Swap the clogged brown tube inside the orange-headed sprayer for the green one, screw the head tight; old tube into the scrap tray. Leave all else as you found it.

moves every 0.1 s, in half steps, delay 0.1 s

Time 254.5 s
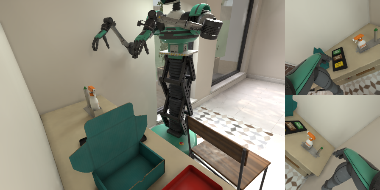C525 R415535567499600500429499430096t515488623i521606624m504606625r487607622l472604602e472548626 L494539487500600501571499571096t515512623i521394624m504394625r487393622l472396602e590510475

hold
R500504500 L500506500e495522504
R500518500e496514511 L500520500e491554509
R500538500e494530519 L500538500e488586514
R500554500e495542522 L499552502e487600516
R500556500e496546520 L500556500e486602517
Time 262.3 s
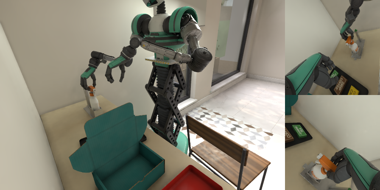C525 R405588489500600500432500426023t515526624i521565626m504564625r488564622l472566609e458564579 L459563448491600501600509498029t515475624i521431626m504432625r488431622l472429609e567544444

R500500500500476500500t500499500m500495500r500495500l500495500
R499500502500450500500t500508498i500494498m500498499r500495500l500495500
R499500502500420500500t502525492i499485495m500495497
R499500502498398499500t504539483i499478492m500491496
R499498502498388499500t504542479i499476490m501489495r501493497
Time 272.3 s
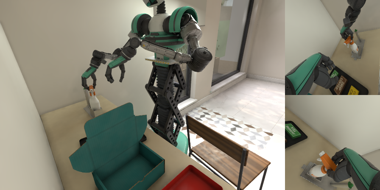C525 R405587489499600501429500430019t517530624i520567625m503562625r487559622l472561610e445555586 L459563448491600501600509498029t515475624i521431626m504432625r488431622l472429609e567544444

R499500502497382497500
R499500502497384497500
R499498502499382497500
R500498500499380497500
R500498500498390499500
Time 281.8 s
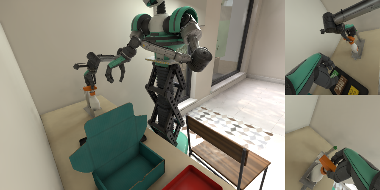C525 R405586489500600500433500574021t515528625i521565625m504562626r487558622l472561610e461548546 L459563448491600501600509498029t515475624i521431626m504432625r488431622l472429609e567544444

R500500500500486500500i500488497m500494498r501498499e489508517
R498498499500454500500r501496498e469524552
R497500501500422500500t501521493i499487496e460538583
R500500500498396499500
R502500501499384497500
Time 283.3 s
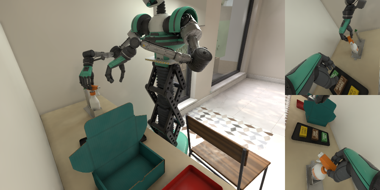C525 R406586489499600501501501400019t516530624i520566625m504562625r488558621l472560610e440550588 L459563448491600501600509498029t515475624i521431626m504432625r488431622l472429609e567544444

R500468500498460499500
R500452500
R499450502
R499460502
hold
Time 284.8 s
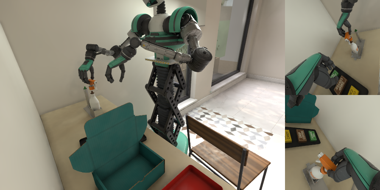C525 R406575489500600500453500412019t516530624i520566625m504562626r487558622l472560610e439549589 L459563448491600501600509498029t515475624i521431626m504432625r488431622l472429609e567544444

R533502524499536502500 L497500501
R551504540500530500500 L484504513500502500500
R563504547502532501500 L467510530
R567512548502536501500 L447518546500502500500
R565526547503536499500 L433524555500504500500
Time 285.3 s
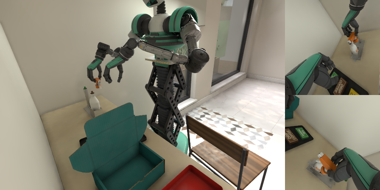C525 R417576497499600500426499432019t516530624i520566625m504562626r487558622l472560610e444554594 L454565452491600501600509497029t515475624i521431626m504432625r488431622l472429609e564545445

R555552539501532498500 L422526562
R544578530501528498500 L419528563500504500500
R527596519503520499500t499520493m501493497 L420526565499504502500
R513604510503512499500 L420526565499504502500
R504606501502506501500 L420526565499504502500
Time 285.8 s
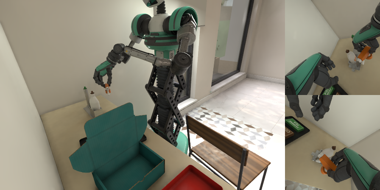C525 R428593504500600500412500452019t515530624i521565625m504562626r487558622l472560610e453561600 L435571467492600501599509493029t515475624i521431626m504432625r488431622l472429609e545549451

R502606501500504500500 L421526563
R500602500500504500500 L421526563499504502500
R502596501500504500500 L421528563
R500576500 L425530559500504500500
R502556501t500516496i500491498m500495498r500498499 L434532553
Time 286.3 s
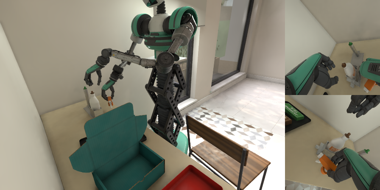C525 R428619504500600501411501455019t515529624i521565625m505562625r487559622l472560610e460566601 L415578484492600501599508490029t515475624i521431626m504431625r488431622l472429609e526549463

R500538500t500505499i500497499m500498499r500499500e503502499 L451532537
R502528501t500499500i500501500m500501500r500501500l500501500 L470528522499500502500
Ri500502500r500502500l500502500 L487518506
Rt500499500i500502500m500502500r500502500l500503500
R501498498t500498500i500502500m500503500r500503500l500503500
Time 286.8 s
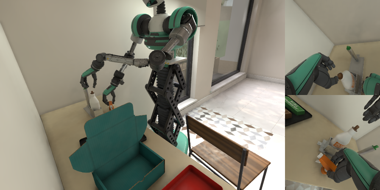C525 R428626505500600501411500455023t515527625i521567625m504563626r487560622l472561610e462567600 L406584491492600501599508489029t515475624i521431626m504431625r488431622l472429609e517547472

Rt500495500i500505500m500508500r500507500l500507500
Rt500491500i500510500m500511500r500513500l500511500
Ri500507500l500511500
Ri500503500r500508500l500509500
hold
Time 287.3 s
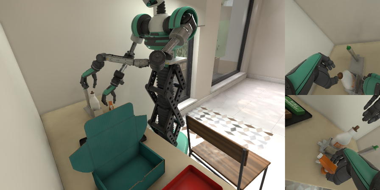C525 R428626504500600501411500455042t515519625i521576625m504575626r487573622l472574610e462567600 L406585491492600501599508489029t515475624i521431626m504431625r488431622l472429609e517547472

L500508500
L500522500
L499532502t500495500i500506500m500504501r500505500l500505500
L500536500
L502532501t500495500i500506500m500505500r500505500l500505500
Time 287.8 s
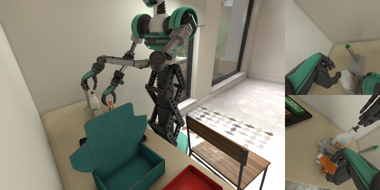C525 R428626504500600501411500455043t515518625i521576625m504575626r487576622l472578610e462567600 L406589491492600501599508489024t515473624i521435626m504433626r488433622l472432609e517548472

L502526501t500496500i500506500m500506500r500505500l500505500
L500516500t500496500i500506500m500506500r500505500l500505500
L501508498t500496500i500507500m500506500r500505500l500505500
Lt500496500i500507499m500506499r500505500l500505500
Lt500496500i500507499m500506499r500505500l500505500
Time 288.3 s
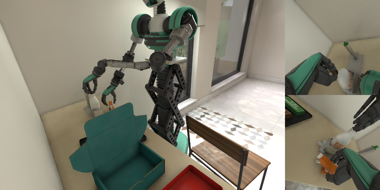C525 R428626504500600501411500455043t515518625i521576625m504575626r487576622l472578610e462567600 L406594491491600501599509489008t515466624i521444626m504442626r488441622l472440609e518549474

Lt499500500i500501499m500505500r500505500l500505500
L500502500t500498499i500502499m499500500r500506500l500506500
L500494500t501492497i499505498m500500499r500506500l501506500
L500478500t501487496i499507498m500501499
L498454499t502485495i499509497m501504498
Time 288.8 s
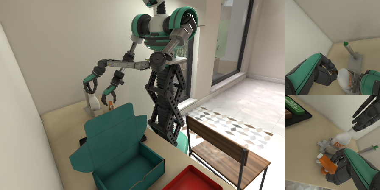C525 R428626504500600501411500455043t515518625i521576625m504575626r487576622l472578610e462567600 L406593491492600501599508489005t515465624i521446626m504445625r487450622l472448609e518549474

L500434500t501488496i499508497
L500416500t502489497
L499400502
R499486502 L499388502t502488496i500508497e482460480
R499466502 L499386502
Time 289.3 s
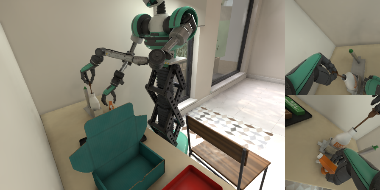C525 R428626504500600501411500455043t515518625i521576625m504575626r487576622l472578610e462567600 L406574491491600501599509489003t515464624i521446626m504445625r488451622l473450609e516545471

R499436502 L508394497500498500500t502487496
R497412503500502500500 L521408491500496500500
R486398509500504500500t500507500i500495500m500494500r500494500l500497500 L545436473500492500500t502487496i499508497
R473398519500508500500e470480510 L572472455500486500500
R458404529500512500500t500506500i500495500m500494500r500495500l500497500 L591500444501480498500e575526441
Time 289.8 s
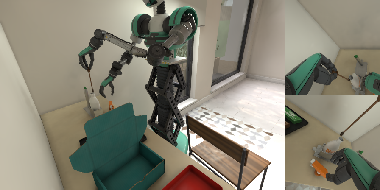C525 R426607506500600500410500457036t515521625i521573625m504572626r487572622l472576610e459565602 L412551487491600501599509493003t515464624i522447626m504445625r488451622l473450609e515538465

R447410535500516500500t500504499m500499499l500495500 L599512440501480498500e586526441
R434422536502518501500t500508498i500496499m500498499 L599512440501480498500e589524449
R418434532501520503500t499500500i500499500m500499500 L599512440501480498500
R405456527500520504500t500498500 L599510440501480498500
R396476519497518507500 L599510440501480498500
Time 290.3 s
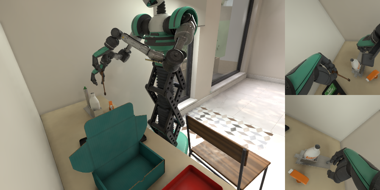C525 R410587514499600500404499471025t515528624i521568625m504568625r487569622l472571610e451559604 L436553472491600499599509511003t515464624i522447626m504445625r488451622l473450609e535544452

R394490512499516508500 L596512443501480498500
R398498509499514508500 L592512446501482498500
R412502506499512508500 L579510454501484498500
R434504504497510507500 L557506465498488499500
R461502502 L534504479
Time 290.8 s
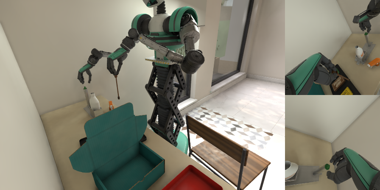C525 R385585517493600499402493483028t515526624i521569625m504568625r487569622l472571610e446556600 L458556459491600498596509526003t515464624i522447626m504445625r488451622l473450609e559546446

L514502491501498498500
R496500500
R500502500
hold
R502502501 L503500499t503487496m500505498
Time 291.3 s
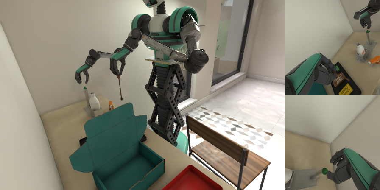C525 R382586517492600498401492485028t515526624i521569625m504568625r487569622l472571610e445555599 L461556457492600498596508528003t515464624i522447626m504445625r488451622l473450609e564546445

R502514501 L522500489500496500500
R504528501t500501501i500497500m500497500r500496500l500497500 L543502474500490500500
R504536501t500503501i500495500m500495500r500494500l500494499 L568506458500486500500
R502532501t500504500i500495500m500495500r500494500 L588508447500484500500
R502528501t500506500i500495500m500495500r500494500l500494500e503500503 L599508440500482500500
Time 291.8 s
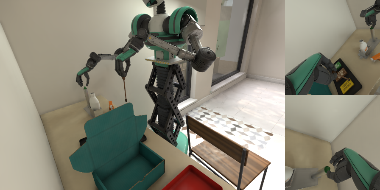C525 R382591517492600499402492485023t515527625i521565625m504564625r487565622l472566609e447556599 L471557451492600498593509535003t515464624i522447626m504445625r488451622l473450609e572544445

R502522501t500505500i500495500m500495500r500494500l500495500 L597508440500480500500
R499512502t500504500i500494500m500495500r500494500l501495500 L579506452498484499500
Rt500505500i500494500m500495500r500494500l501495500 L562506464498488499500
Rt500505500i500494500m500495500r500494500l500495500 L549504470501490498500e562414501
R500500500t500506500i500494500m500495500r500494499l500495500 L546504471501492498500e552438510
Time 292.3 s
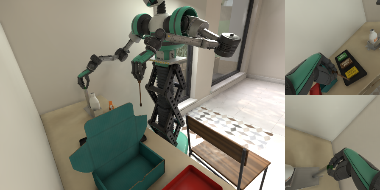C525 R382595517492600499402492485008t515534625i521557626m504557625r487555622l473558609e447556600 L491559438492600496588509547003t515464624i522447626m504445625r488451622l473450609e599528445

Rt500501500i500499500m500495500l500496500 L554504466500490500500e549512539
Rt500507498i500496498m500499499r500497500l500496500 L571508457500486500500
Rt501513495i500493497m500499498l500497500 L587508444500482500500
Rt502517494i499491497m500498498 L595508439501482498500
R500492500t501513495i499492497 L600510437499480497500
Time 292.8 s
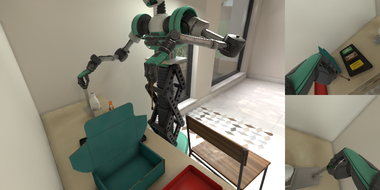C525 R382595517492600499402492485004t515537624i522556626m504555625r487550622l472552609e447556600 L508560427492600496582509557003t515464624i522447626m504445625r488451622l473450609e612532457

R498478499t501512496m500495498 L601510435499480497500
R498454499i499491497 L599510434498480499500e527528567
R500434500 L597512433498480499500e520520558
R500416500t502513496 L590518426497478503500e513518548
R498400499 L578522417491478507500e505518536
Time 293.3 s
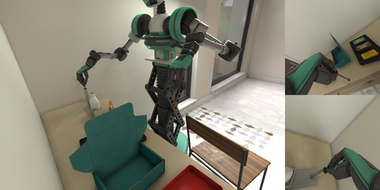C525 R382585517492600498402491485003t515537624i521555626m504555625r487550622l472551609e446555600 L533563411493600493570510570003t515464624i522447626m504445625r488451622l473450609e620542475

R500392500t502514495i500491496 L560532408486480509500
R500388500 L541540402480482513500
R506398491502498501500 L518544400476484518500
R517420474502494501500 L497550400471486519500m501505497
R532448457500490500500 L480552399468488520500
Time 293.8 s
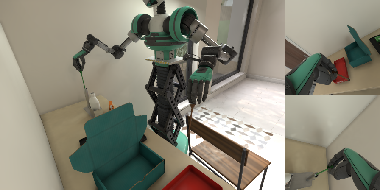C525 R383559517491600499402491484003t515537624i522554625m504555625r487550622l472551609e440549596 L545572386484596477556528578003t515464624i522447626m504445625r488451622l473450609e618547481

R547474441500486500500 L470554402466490521500
R555492432501482498500 L466552407465490523500
R557496426500480500500e502498456 L466550413468490522500
R557496428500480500500e502496456 L467542425474492518500
R556496430500482500500e505496455 L475532445480494513500
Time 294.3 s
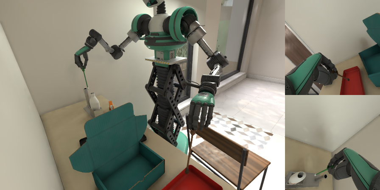C525 R396554500491600498405491471002t515537624i522554625m504555625r487550622l472551609e439547585 L537585362471582451542557571003t516464624i522447626m505445625r488451622l473450609e605557475

R550496438498484499500 L483518467486498509500
R538498453498488499500
R524498471500492500500 L497498497497500501500
R511498489500496500500
hold
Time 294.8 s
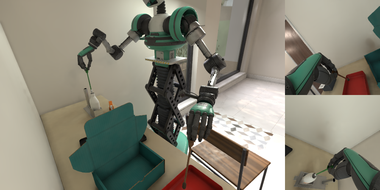C525 R405553488492600497409491460002t515537624i522554625m504555625r487550622l472551609e440547576 L535589355468577444538564567003t516464624i522447626m505445625r488451622l473450609e600558471

hold
hold
R499514497501500498500 L498520493495500502500
R499528497503500497500 L496544483491500505500
R499540497 L496570473486500509500
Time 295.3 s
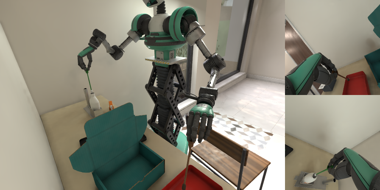C525 R405555488493600497409492460002t515537624i522554625m504555625r487550622l472551609e440547575 L534591355467575443537566566003t516464624i522447626m505445625r488451622l473450609e599558471

R500544500 L498580467483500510500
R500560500 L502578473481500510500
R499578502 L503566482484500509500
R499594502t503514495m501495497 L502554494489500506500
R501598503 L503548503492498503500
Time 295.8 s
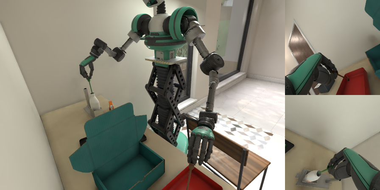C525 R405570488493600499409493460002t515537624i522554625m504555625r487550622l472551609e443551578 L533609348461564433531577556003t516464624i522447626m505445625r488451622l473450609e590555460

R502590501e517520517 L506542511
R502574501 L509538514
R500554500 L511536515
R500540500t502510497i499494498m500496499 L509536514t501490497i499506498m500504498
R500530500t501503499i499498499m500499499 L507534514t500496499i500502500m500501500
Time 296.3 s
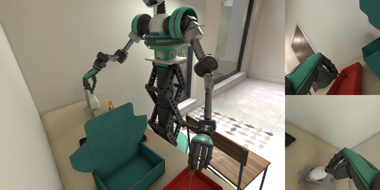C525 R405589488493600498409493460003t515537624i522554625m505555625r487550622l472551609e448557582 L535619351461561431530579554003t516465625i522447625m505445625r488451622l473450609e582557458

R500528500t500499500i500501500m500501500r500501500l500501500 L506530511t500499500i500499500m500499500r500499500l500499500
R500518500t500499500i500501500r500502500l500502500 L503520508t500500499i500497500m500499500r500498500l500498500
R500504500t500498500i500502500m500502500r500503500l500503500 Lt500501500i500497500m500499500r500497500l500497500
R502486501t500498500i500503500m500503500r500503500l500503500 Lt500502499i500496500m500498499r500497500l500497500
R505468504t500494500i500507500m500506500r500507500l500506500 L502500501t500505500i500492500m500494500r500493500l500494500
